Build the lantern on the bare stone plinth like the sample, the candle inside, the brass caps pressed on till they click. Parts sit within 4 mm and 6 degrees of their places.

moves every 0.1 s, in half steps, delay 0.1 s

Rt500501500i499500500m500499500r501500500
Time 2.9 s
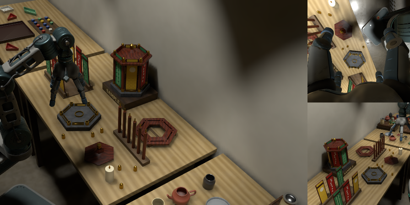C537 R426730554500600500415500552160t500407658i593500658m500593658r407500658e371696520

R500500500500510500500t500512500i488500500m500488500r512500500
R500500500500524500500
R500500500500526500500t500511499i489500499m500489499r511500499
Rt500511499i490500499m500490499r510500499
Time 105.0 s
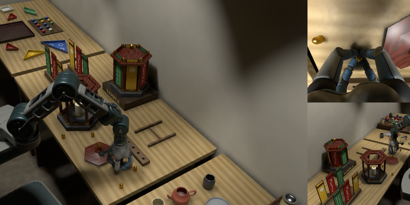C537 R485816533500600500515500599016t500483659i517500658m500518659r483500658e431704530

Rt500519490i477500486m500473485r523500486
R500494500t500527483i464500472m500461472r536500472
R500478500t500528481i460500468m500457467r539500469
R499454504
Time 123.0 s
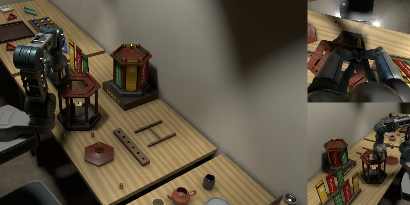C537 R398759618500600500493500600010t500486656i515500656m500515657r486500656e392685546

hold
hold
R498502499
R496506499t500521487i470500479m500468478r529500479
Rt500507496i489500494m500488494r511500494
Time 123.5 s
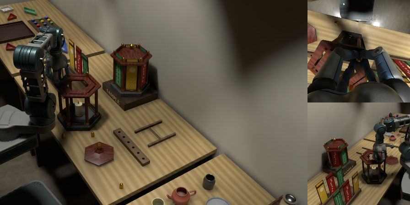C537 R398759618500600500493500600010t500486656i515500656m500515657r486500656e392685546

Rt500499500i501500500m500501500r499500500
Rt500497500i503500500m500503500r497500500
R500500500t500496500i504500500m500505500r495500500
R500500500t500493500i507500500m500507500r493500500
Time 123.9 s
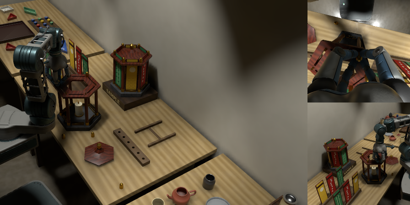C537 R398760618500600500493500600016t500483657i518500657m500518657r483500657e392685546

Rt500493501
Rt500496501i503500501m500503500r496500501
hold
hold
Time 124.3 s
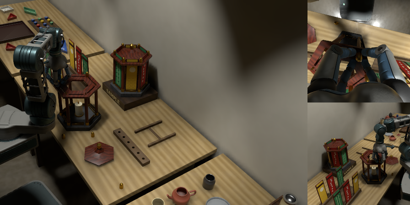C537 R398760618500600500493500600028t500477658i524500657m500523657r477500657e392685546

R500486500t500497500i503500500m500503500r497500500
R502470500r497500500
R505456495
R513452485
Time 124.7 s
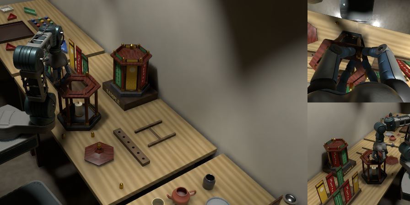C537 R398754617500600500494500600033t500474658i526500657m500526657r474500657e392685546

R532466460500502500500
R553488436500504500500
R564508423500504500500
R567520419500504500500
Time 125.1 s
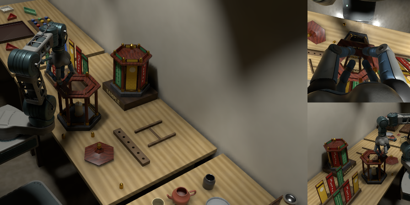C537 R408750606500600500496499600034t500474658i526500657m500526657r474500657e388686536

R568524421500504498500
R568524421498506499500
R568526421
R568526421500504500500
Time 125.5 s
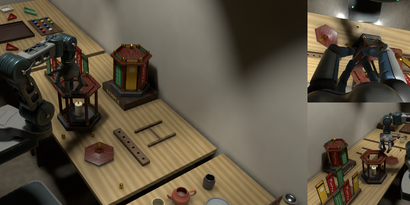C537 R422756588499600500499500600034t500474658i526500657m500526657r474500657e381687529

R567526419500506498500
R567526419
R568526421500504498500
R570524420500504498500
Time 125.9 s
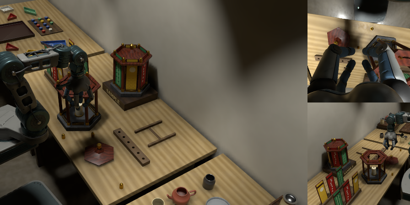C537 R436761571499600501502499600034t500474658i526500657m500526657r474500657e378685529

R570526420498506499500
R568526421498506499500
R568526422
R570528420500504498500e546500495
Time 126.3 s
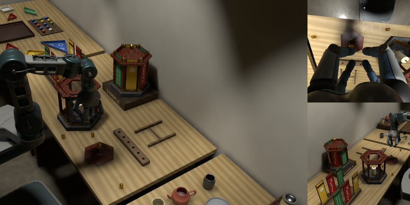C537 R450766554499600500505500600034t500474658i526500657m500526657r474500657e384684531

R570530422500506498500
R568532422500506498500
R567536425500508498500
R567540425498508499500
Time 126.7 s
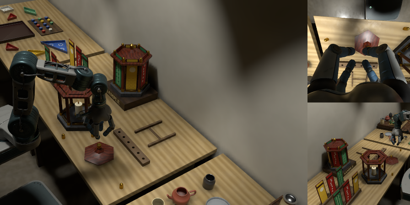C537 R464773537499600501510499600034t500474658i526500657m500526657r474500657e396686529

R567542425498508499500
R567546427498506499500
R563552428499504496500
R560560433
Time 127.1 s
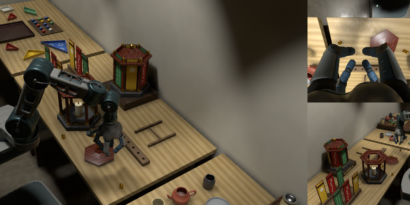C537 R477783520499600501514500599034t500474658i526500657m500526657r474500657e411691525

R557568437
R553574445
R543582457
R530584470
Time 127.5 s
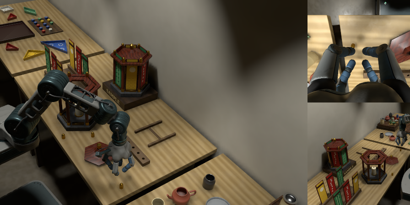C537 R487798508499600501514499599034t500474658i526500657m500526657r474500657e425700519

R517568486
R510544498
R505522503
hold
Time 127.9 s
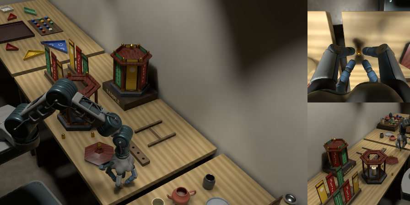C537 R490809506500600500514500599034t500474658i526500657m500526657r474500657e430705518

hold
hold
hold
R500514500
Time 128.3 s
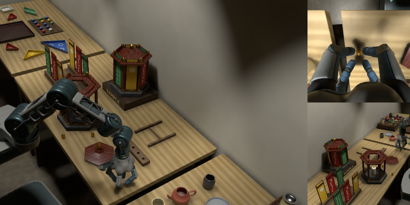C537 R490809506500600500514500599034t500474658i526500657m500526657r474500657e430705518

R500530500t500505500i495500500m500495500r505500500
R500538500
R500534500t500505500i495500500m500495500r505500500
R500520500t500505500i495500500m500495500r505500500
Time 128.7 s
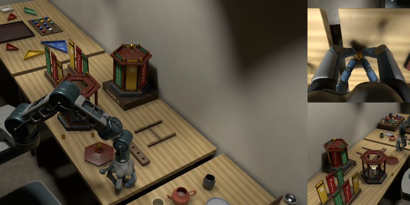C537 R490816506500600500514500599025t500478658i522500657m500522657r478500657e433708517

Rt500505500i495500500m500495500r505500500
Rt500505500i495500500m500495500r505500500
Rt500506500i495500500m500495500r505500500
Rt500506500i495500500m500495500r505500500
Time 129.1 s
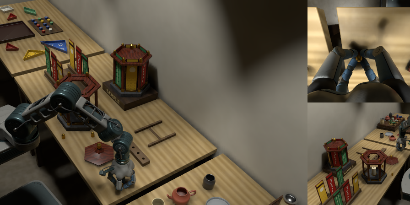C537 R490817506500600500514500599015t500484658i517500658m500517658r483500658e433708517

Rt500502499i498500499m500498499r502500499
Rt500511493i482500490m500482490r517500490
R500494500t500522485i468500478m500467477r532500478
R499478502t500528480i460500468m500459467r540500468
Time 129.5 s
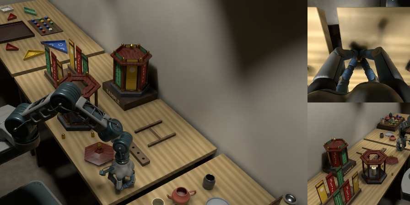C537 R490816506500600500514500599011t500486657i515500657m500516657r485500657e433708517

R494456518e477480505
R483440543t500526482m500460468r538500469
R472432566
R466438584
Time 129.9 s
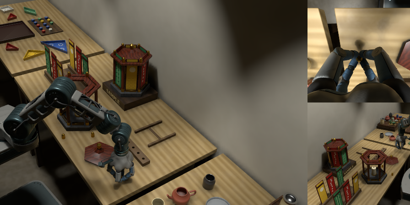C537 R487805514501600500514500599010t500487656i515500657m500515657r486500657e426701521

R464444591
R464448593500500502500
R465448595
R463450595
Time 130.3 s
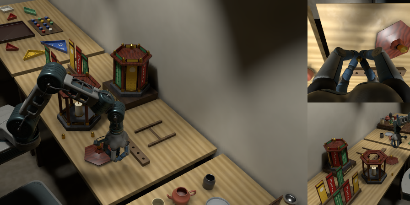C537 R479793533501600500514500599010t500487656i515500657m500515657r486500657e416693531

R463450595
R463448595
R463448595
R463450595
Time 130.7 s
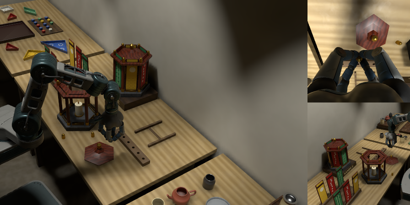C537 R472782553501600500514500599010t500487656i515500657m500515657r486500657e407688538

R464450593
R465450595
R465448595
R462448593e487496522
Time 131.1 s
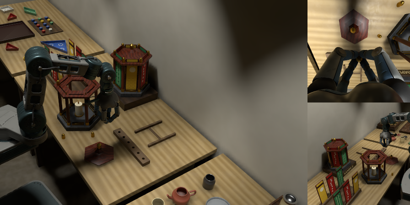C537 R464772573501600500514500599010t500487656i515500657m500515657r486500657e401686544

R462450593e493498522
R464450593
R465450595
R465450595
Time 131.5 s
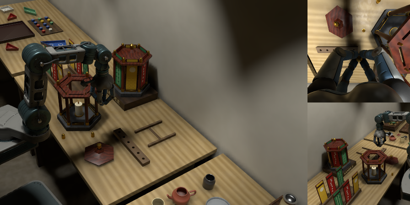C537 R456761593500600500514500599010t500487656i515500657m500515657r486500657e400685550

R462452593t500525483i461501469m500460467r538501470
R463454595
R464466593
R465484588
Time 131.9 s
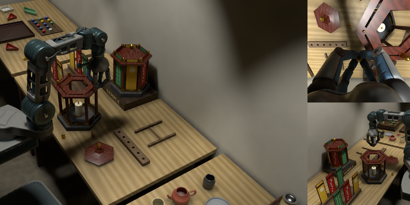C537 R449751613500600500514500599010t500486656i515500657m500515657r486500657e401685559

R473504570
R485520541
R495522514
R499512502
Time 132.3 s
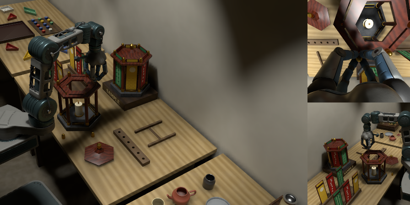C537 R445754623500600500514500599010t500486656i515500657m500515657r486500657e402686566

hold
R500500500
hold
R501502498
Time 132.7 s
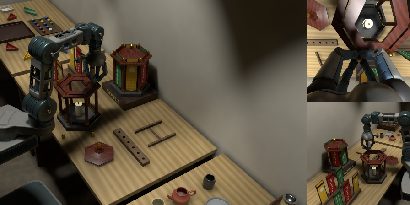C537 R445754623500600500514500599010t500486656i515500657m500515657r486500657e402686566

R502508500
R502514500
R502516500
R500514500
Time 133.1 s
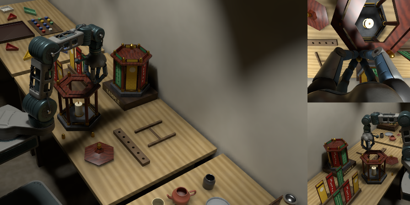C537 R445757623500600500514500599010t500486656i515500657m500515657r486500657e402686566

R500508500t500525484i461501469r538501470
R500504500i461501469r538501470
Ri461501469r538501470
Ri461501469r538501470
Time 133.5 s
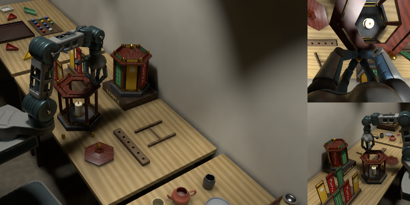C537 R445758623500600500514500599010t500486656i515500657m500515657r486500657e402686566

Ri461501469r538501470
R500506500i461501469r538501470
R500518500i461501469r538501470
R500528500i461501469r538501470
R500532500i461501469r538501470
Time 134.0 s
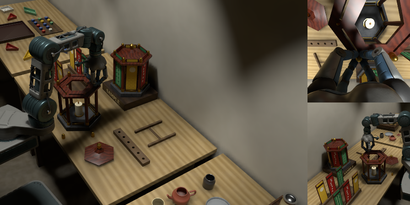C537 R445760623500600501514499599010t500486656i515500657m500515657r486500657e402686566

R500536500t500526482m500461469
R500534500
R500526500
R502514500
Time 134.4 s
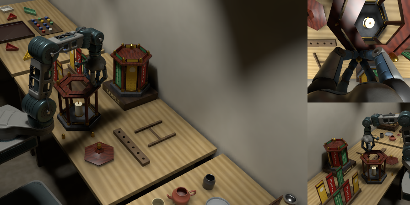C537 R445760623501600501514499599010t500486656i515500657m500515657r486500656e402686565

R500504500
R498496500
R496492499
hold
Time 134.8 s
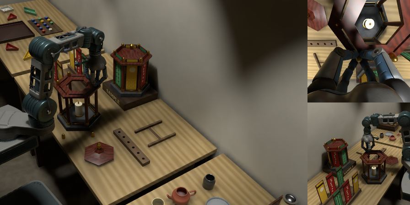C537 R445760623500600500514500599010t500486656i515500657m500515657r486500657e402686566

R498494500
hold
hold
hold
R504502499
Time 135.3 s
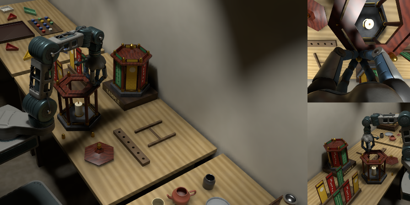C537 R444759623500600500514500599010t500486656i515500657m500515657r486500657e402686565

R504506499t500520488i469500479m500469479r530500479
R504504499t500507496i489500494m500489494r511500494
Rt500499500i501500500m500501500r499500500
Rt500497500i503500500m500503500r497500500
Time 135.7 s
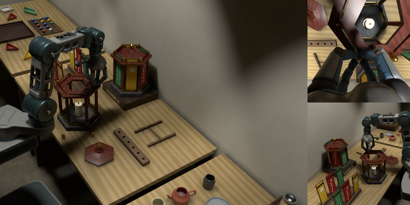C537 R445760623500600500514500599013t500485657i516500657m500517657r485500657e402686566

Rt500496500i504500500m500505500r495500500
Rt500493500i506500500m500506500r493500500
Ri506500500
Rt500496501i504500500
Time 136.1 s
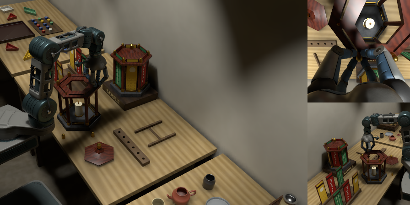C537 R445760623500600500514500599025t500478657i522500657m500522657r478500657e402686566

hold
hold
R500488500t500497500i503500500m500503500r497500500
R500472500
R503456497
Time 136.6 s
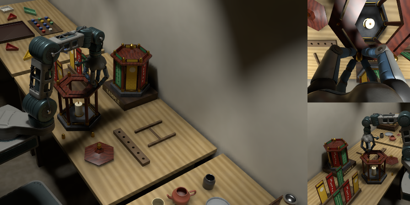C537 R445758623500600500514500599030t500475657i525500657m500525657r475500657e402686566

R507450488
R521470468
R535498449
R546522432
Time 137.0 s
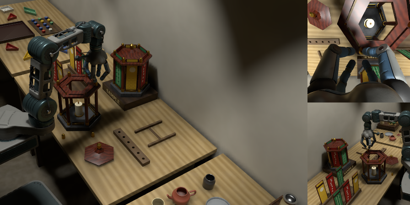C537 R448751619500600500514500599033t500474657i526500657m500526657r474500657e402685563

R548536425e512502462
R543544418e508502457
R529548415
R506548421
